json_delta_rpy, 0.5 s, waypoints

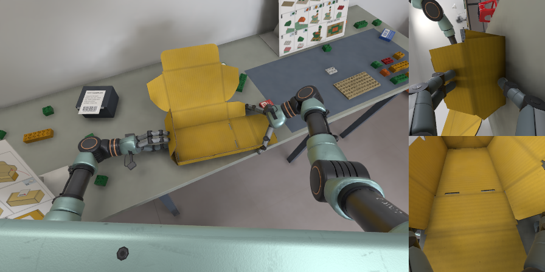R 544 -158 7, -12 75 -65, 98 20 4, 126, tips 0 -102 126, 12 103 128, -12 101 129. L 448 148 65, 22 -97 -10, 15 14 -98, 76, tips 0 47 146, 12 -46 146, -12 -46 147. Base. Head 2 60. Camera 120 3 682, 50 2 -87, 3 -100 0

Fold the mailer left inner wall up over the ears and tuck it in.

{"right": {"position": {"x": -16.9, "y": 63.3, "z": 6.1}, "rotation": {"roll": 10.2, "pitch": 3.5, "yaw": 2.9}, "thumb": {"thumb_x": 0.0, "thumb_y": 0.1, "thumb_z": 0.2}, "index": {"index_x": 0.0, "index_y": -1.3, "index_z": 0.9}, "middle": {"middle_x": 0.0, "middle_y": -0.2, "middle_z": 0.4}}, "left": {"position": {"x": 0.2, "y": -0.6, "z": -0.1}, "rotation": {"roll": 0.2, "pitch": 0.1, "yaw": 0.1}, "thumb": {"thumb_x": 0.0, "thumb_y": 0.0, "thumb_z": -0.4}, "index": {"index_x": 0.0, "index_y": 0.2, "index_z": 0.9}, "middle": {"middle_x": 0.0, "middle_y": -0.3, "middle_z": 0.4}}, "base": {"forward": -0.2, "left": 0.1, "turn_left": 0.0}, "head": {"pan": -0.5, "tilt": -0.1}}
